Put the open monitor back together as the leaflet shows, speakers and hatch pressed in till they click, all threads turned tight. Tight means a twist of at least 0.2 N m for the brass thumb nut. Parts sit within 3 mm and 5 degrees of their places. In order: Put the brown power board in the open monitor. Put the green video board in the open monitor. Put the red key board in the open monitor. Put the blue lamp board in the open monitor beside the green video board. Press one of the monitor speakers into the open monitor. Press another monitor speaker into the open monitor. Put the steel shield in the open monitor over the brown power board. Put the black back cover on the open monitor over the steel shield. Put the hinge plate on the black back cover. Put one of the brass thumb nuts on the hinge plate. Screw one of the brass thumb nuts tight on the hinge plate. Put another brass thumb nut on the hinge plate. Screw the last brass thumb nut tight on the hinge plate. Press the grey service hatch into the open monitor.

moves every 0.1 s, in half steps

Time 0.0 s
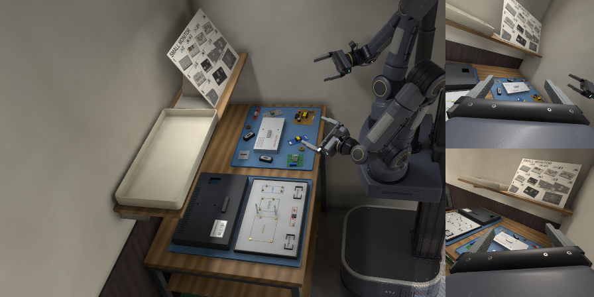C540 R564762673402507481480470593110e654695652 L540761569438507579572465560110e623695531

hold
B501504500
B502513500
L499500497 B504526501
B505539501
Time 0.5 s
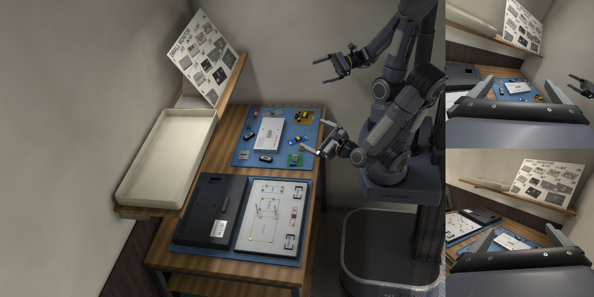C540 R561762667402507481480470593110e651695648 L538761563438507578572465560110e621695527

B507550502
B508559502
B509565502
B509567501
R501498498 B509565502
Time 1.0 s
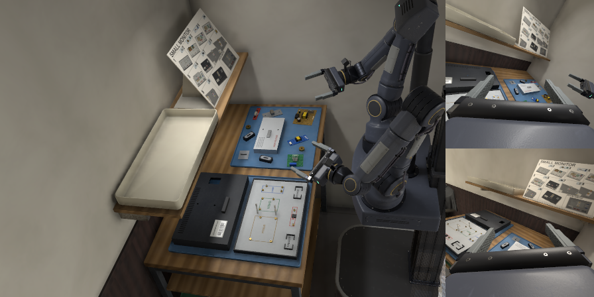C540 R548762637402507480479470593110e639695620 L525761532438507578572465560110e610695498

B509560502
B508554502
B506545501
B504532501
B503521500
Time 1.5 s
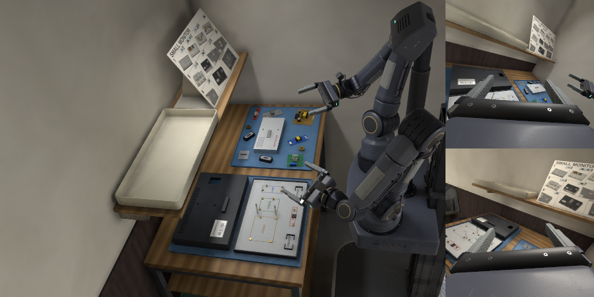C540 R538762614402507480479470593110e629695596 L516761509438507578572465560110e600695475

hold
hold
hold
hold
hold
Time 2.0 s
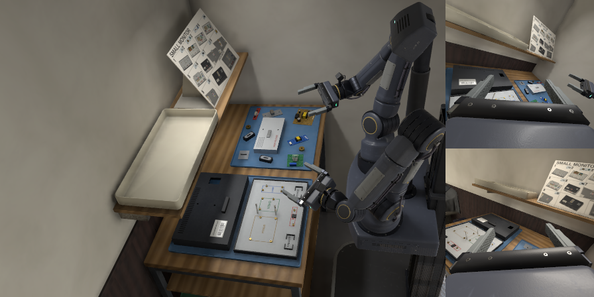C540 R538762614402507480479470593110e628695594 L516761509438507578572465560110e599695473

hold
hold
hold
R500496500 L500496500
R500484500e500486500 L500486500e500486500
R500468500e499468502 L500468500e498468499
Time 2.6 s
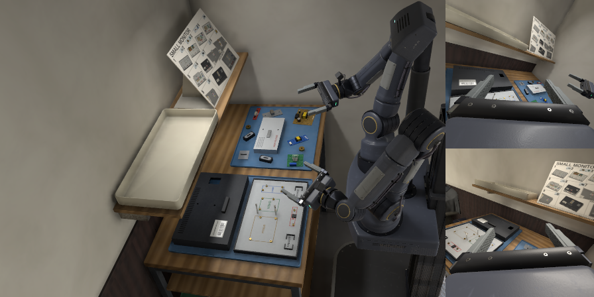C540 R538760614402507480479470593110e628694593 L516759509438507578572465560110e600694473

R502454501e501456498 L501454498e502456501
R503450499e505456491 L501448498e509456505
R501450498e505456491 L502448501e509458505
R500460500e499456504 L502460501e496456499
R500474500e490464515 L500476500e485462490
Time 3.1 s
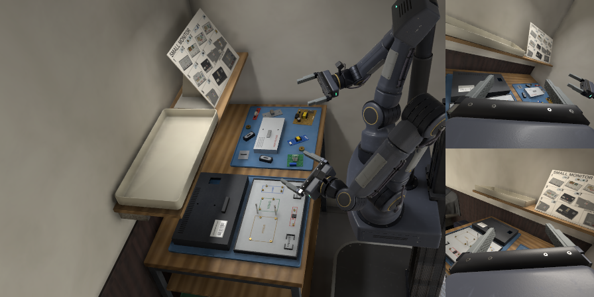C540 R538748614402507480479470593110e629683593 L516747509438507578572465560110e601683474

hold
hold
hold
hold
hold
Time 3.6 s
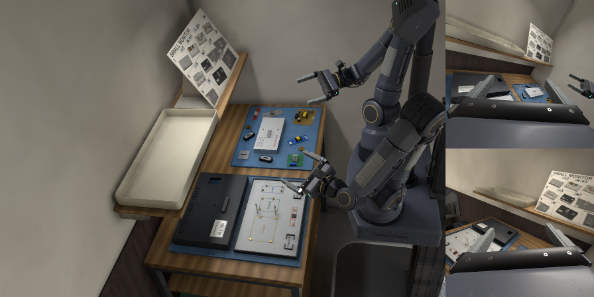C540 R538748614402507480479470593110e628680594 L516746509438507578572465561110e599680473

R500500500500500500460 L497498486500494500500
R500500500498500499460 L493498467500486500500
R500500500498500499460 L487500448500478500500
R500498500500500500460 L487500433500472500500
R500498500502500501460 L488500419500468500500
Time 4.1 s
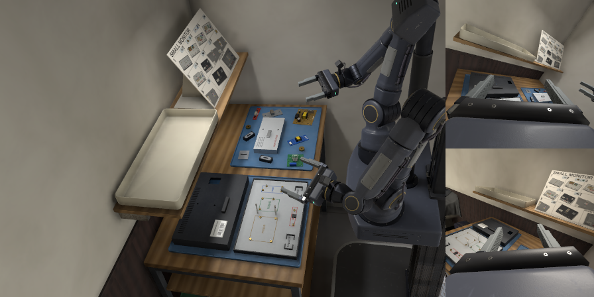C540 R538748614402507480479471593067e628680594 L513746498425507566561465572110e601680476

R502498501500500500466 L493498412500464500500
L496498407500462500500
L504498405500460500500
R500500500 L511500408500462500500
L515500408500460500500e498498533
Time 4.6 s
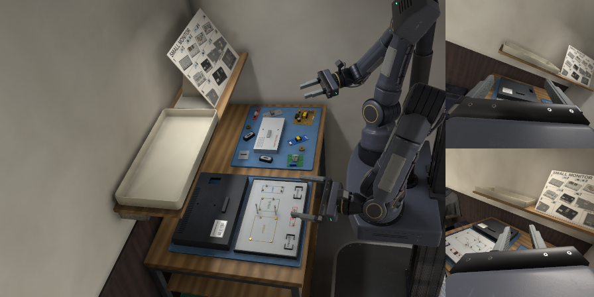C540 R538748614402507480479471593040e628680594 L514746474408507538534465587110e603680483

L521500410500462500500
L527500410500460500500
L535500413500462500500
L540500417500462500500
L545500419500462500500
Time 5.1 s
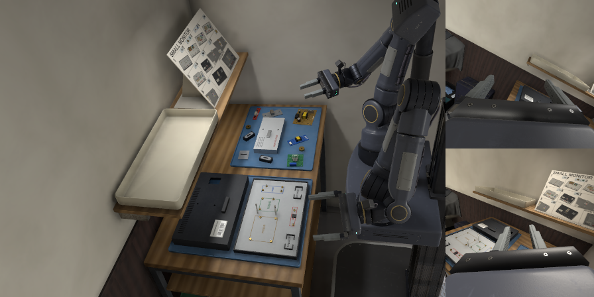C540 R538748614402507480479471593040e628680594 L523746451400507504502465594110e601680490

L551500421500460500500
L557500427500462500500
L562500431500462500500
L564498437500462500500e484500526
L566498439500462500500
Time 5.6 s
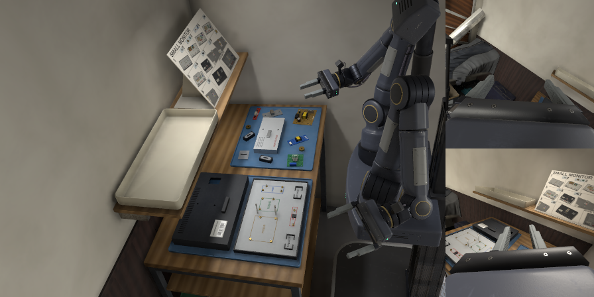C540 R538748614402507480479471593040e628680594 L539746433405506471471465589110e599680496

L561500450500466500500
L553500460500472500500
L542500473500480500500
L531500480500486500500
L517500489501492498500
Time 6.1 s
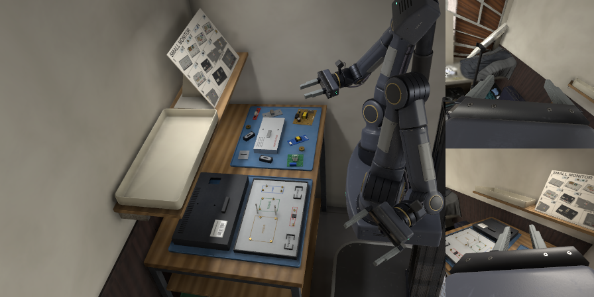C540 R538748614402507480479471593040e628680594 L550746425412506453454465581110e596679499

hold
hold
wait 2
R498504499501500498500
R496520505499500491500
R494540511496498482500
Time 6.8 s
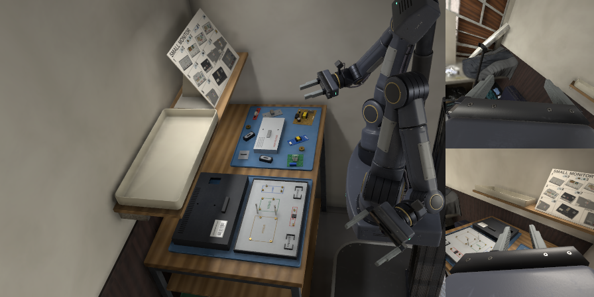C540 R538750615402510480478472593040e628680595 L550746425413507452453465581110e596680500

R494562517493498472500e468498533
R493582523490498464500e458498544
R497600531488500457500e456504556
R503610537488500453500e459512568
R512618543487502450500
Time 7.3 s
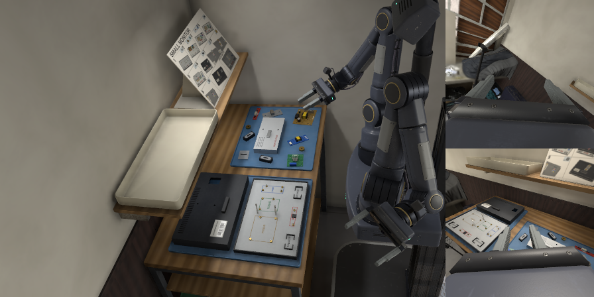C540 R537772621411538477470488595040e618681608 L550746425412507452453465581110e596680500

R519620552489504451500
R523620558490508453500e483540596
R522616566492514459500e501550599
R522606577494520466500e519560597
R522598585497522473500e531570593
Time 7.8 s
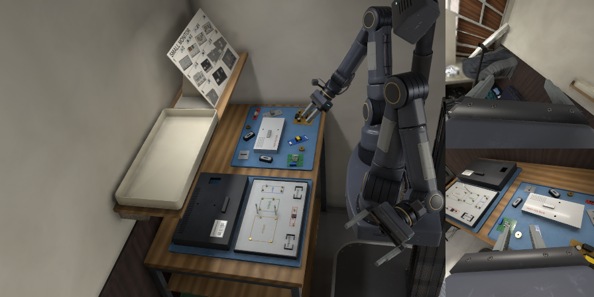C540 R542802637429567479478508597040e615693633 L550746425412507452453465581110e596680500

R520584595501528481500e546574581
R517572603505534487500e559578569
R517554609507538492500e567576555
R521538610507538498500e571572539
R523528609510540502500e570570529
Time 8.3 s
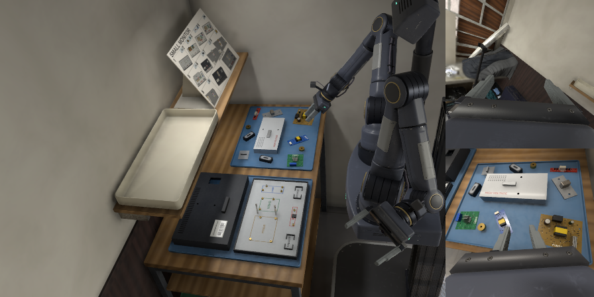C540 R546819664433574501508506599040e630712650 L550746425412507452453465581110e596679499

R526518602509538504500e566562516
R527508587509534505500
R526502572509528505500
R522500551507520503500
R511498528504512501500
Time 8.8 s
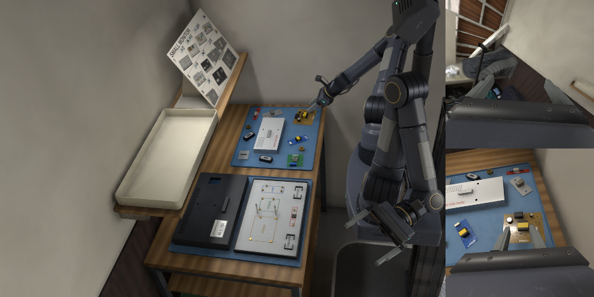C540 R553822686434571524535500594040e643725652 L550746426412507452453465581110e596680500

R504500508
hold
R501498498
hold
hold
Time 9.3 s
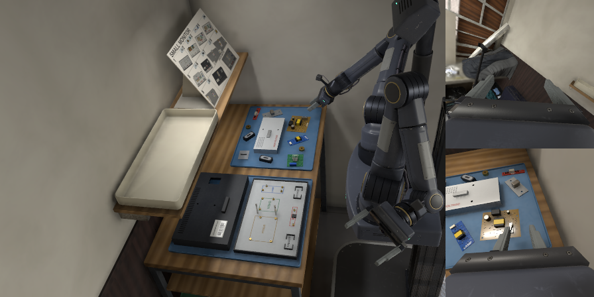C540 R554822687434571526537500593040e644726652 L550746426412507452453465581110e596680500

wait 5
R499498497
hold
hold
R498498495
R491498484502500505500
R482500470503498510500
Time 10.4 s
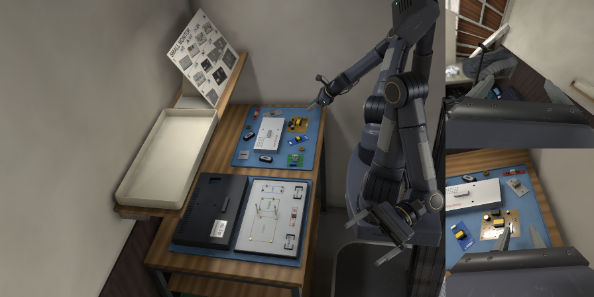C540 R553822686434570526537500593040e646727652 L550746426412507452453465581110e596680500

R472500455505498515500
R464500448506498517500
R467498451507498515500
R474498460506498513500
R483498472505498510500
